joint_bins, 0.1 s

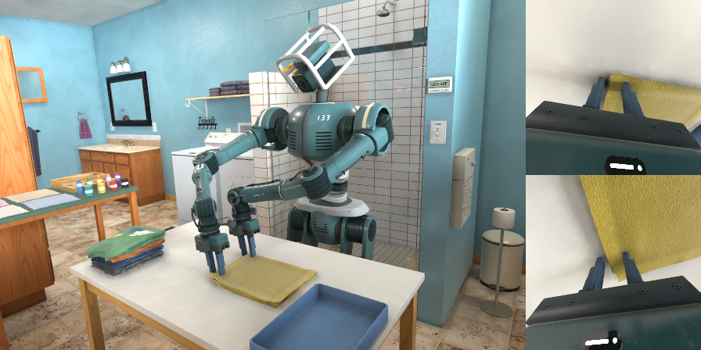R joints 66 28 -91 74 79 -66 47, 511 -117 858, 1 16 -99, -1 99 16, 32. L joints 63 -14 -100 67 66 -87 86, 351 -123 857, 0 16 -99, 0 99 16, 31. Torso joints 494. Base. Camera 1231 683 1382, -76 -62 -20, -62 78 -5

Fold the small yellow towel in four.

128 127 128 127 128 128 128 63 128 129 128 129 128 128 128 65 128 128 128 128
